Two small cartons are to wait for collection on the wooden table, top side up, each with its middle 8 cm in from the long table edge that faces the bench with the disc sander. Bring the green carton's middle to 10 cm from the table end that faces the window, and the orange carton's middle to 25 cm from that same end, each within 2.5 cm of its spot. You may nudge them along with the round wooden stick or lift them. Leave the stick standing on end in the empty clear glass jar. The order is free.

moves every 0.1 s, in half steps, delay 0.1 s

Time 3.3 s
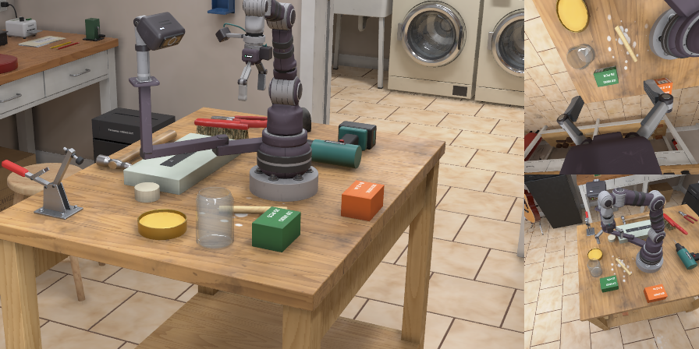C520 R496622696497600499538502593092e512587740

hold
R502504499498496501500
R502510496494490502500
R505516494491486504500
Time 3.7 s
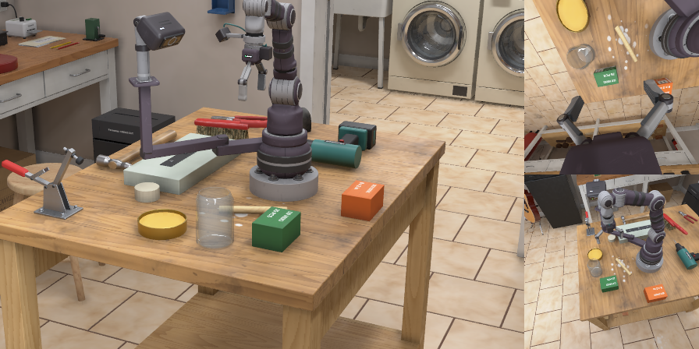C520 R497622696497600498537503593092e512587741

R504520492487482506500
R506520491487482506500
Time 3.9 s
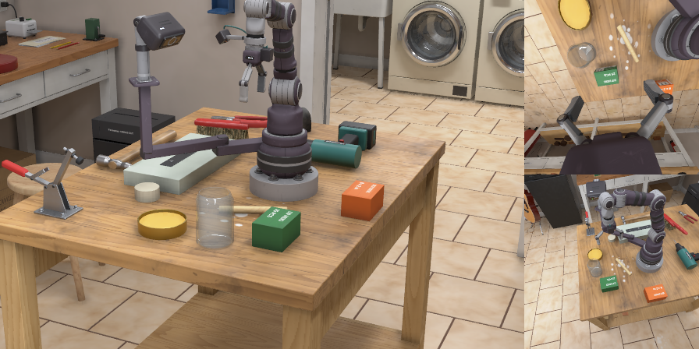C520 R497623695496600496533506594092e513587742

R506522491488482504500
R507520493491482504500
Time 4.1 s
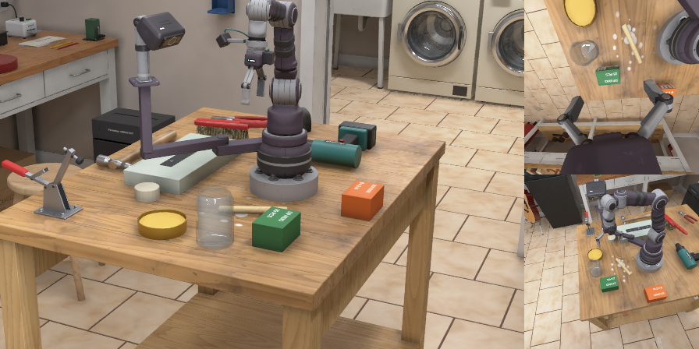C520 R497625695494600493529509595092e513587743

R507520495491484504500e523500494
R507520495490484507500e530502487
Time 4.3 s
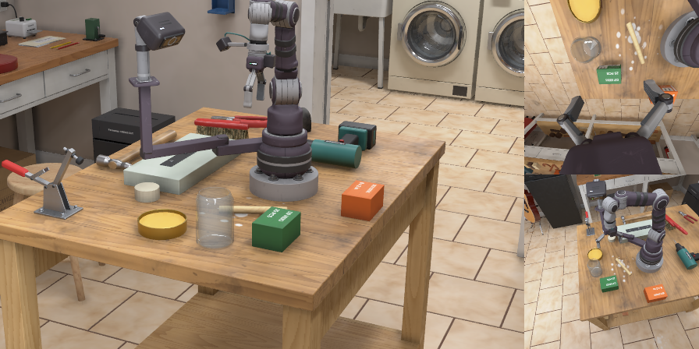C520 R498626694494599490524511596092e514587743

R507516495489484505500
R508516497489484505500
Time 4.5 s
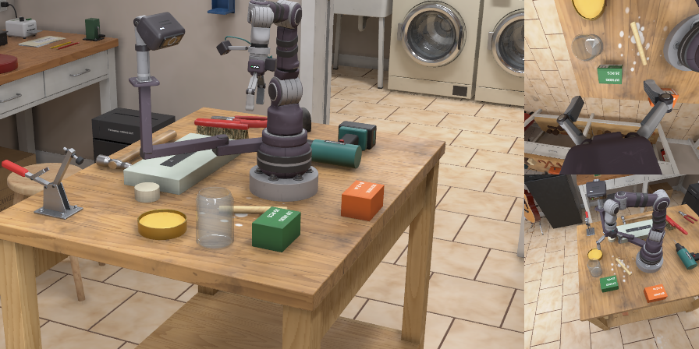C520 R498628693493599487519514597092e516587742

R507514495492484506500
R507516495492484506500
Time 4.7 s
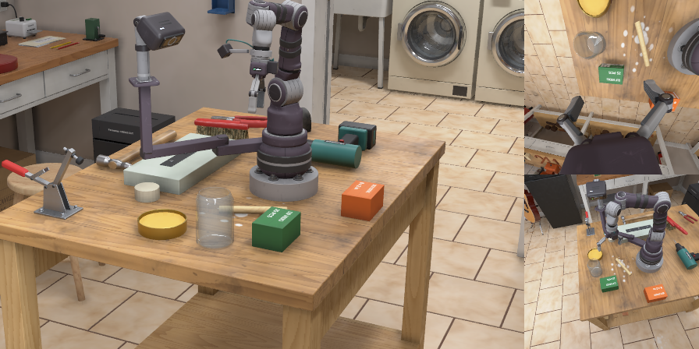C520 R499630693492598483513518597092e521587741

R505516494492484506500
R505518494490482507500
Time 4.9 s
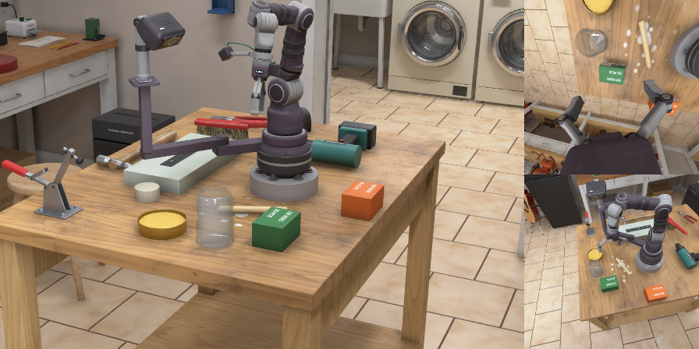C520 R499631693491598481510520598092e522588740

R513540486486464515500
R520564476481444525500
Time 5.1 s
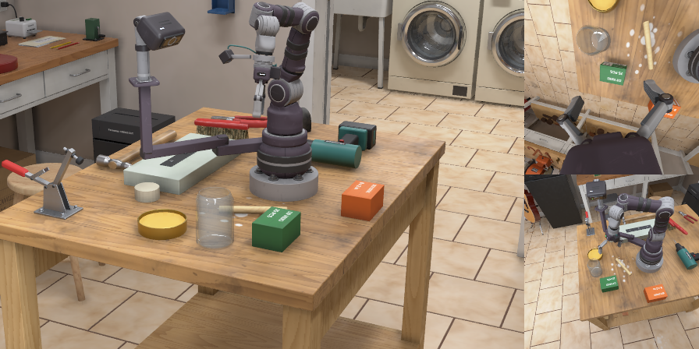C520 R500633692490597478503523597092e528589739

R527584469482426534500
R529592465486416539500
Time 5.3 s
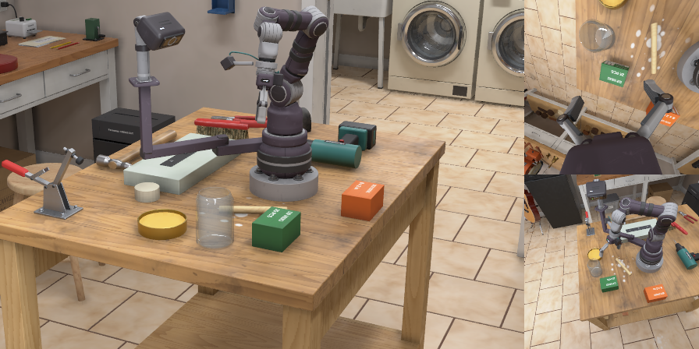C520 R502639690488595471486527595092e536594736

R529598465492414542500
R529604465501412543500
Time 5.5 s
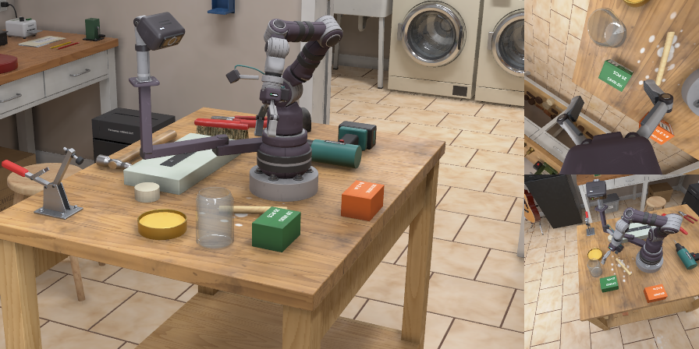C520 R504646687486592464461528588092e542599733

R531604467506414544500e547572463
R531602467511418541500
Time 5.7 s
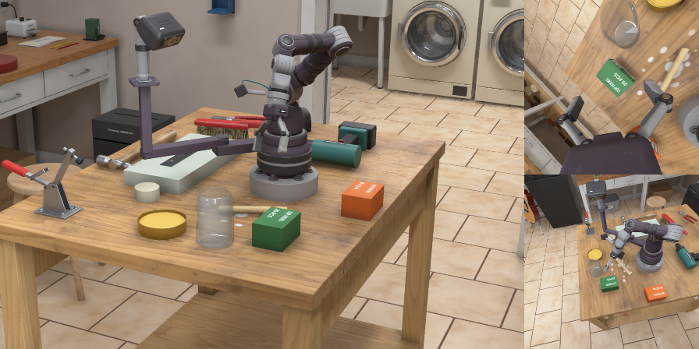C520 R507654684483590461438522576092e546604730

R527590472512428535500
R523574477512442528500
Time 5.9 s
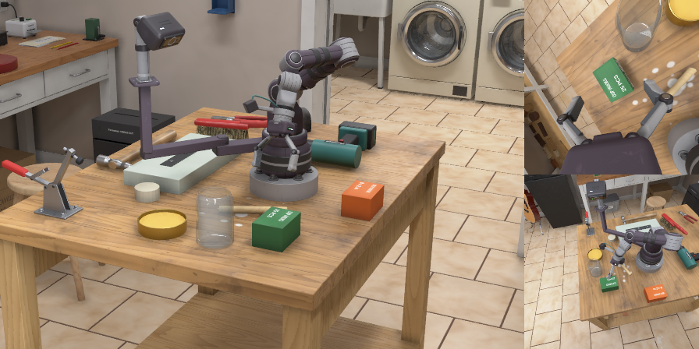C520 R509662681482590459421511560092e549610728

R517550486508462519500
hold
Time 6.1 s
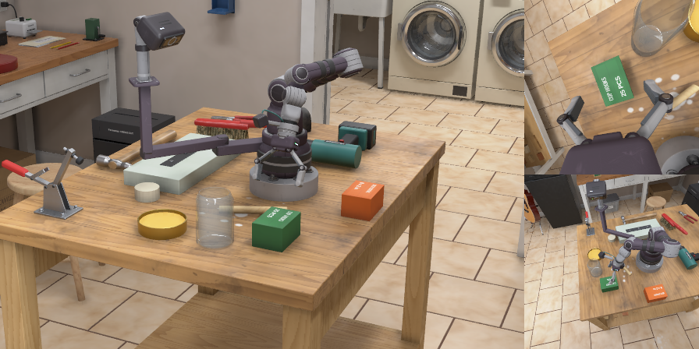C520 R511668679481589460412502547092e550613726

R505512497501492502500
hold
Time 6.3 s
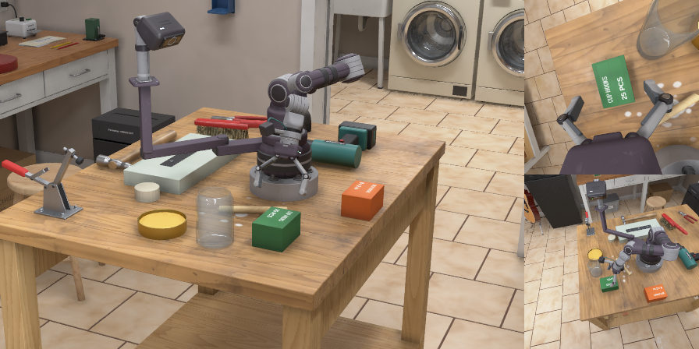C520 R511670679481589460410500543092e551614726

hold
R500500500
